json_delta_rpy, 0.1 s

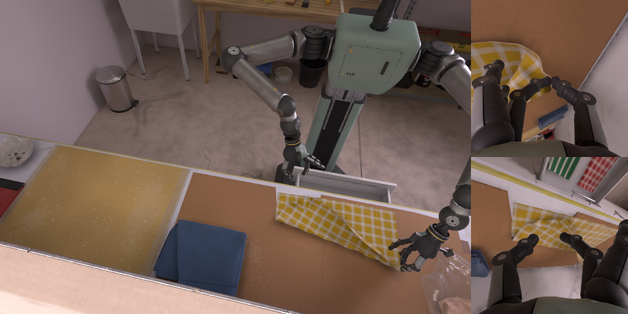R 507 -189 976, 27 30 -91, -49 86 14, 34, tips 0 -27 145, 23 103 129, 0 25 146, -23 102 130. L 783 211 949, 44 -30 -85, 89 1 46, 0, tips 0 10 144, 23 -78 145, 0 -3 145, -23 -78 145. Base. Camera 1230 -285 1979, -59 -14 -79, -23 97 1

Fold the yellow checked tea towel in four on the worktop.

{"left": {"position": {"x": 0.8, "y": -0.1, "z": -1.2}}}
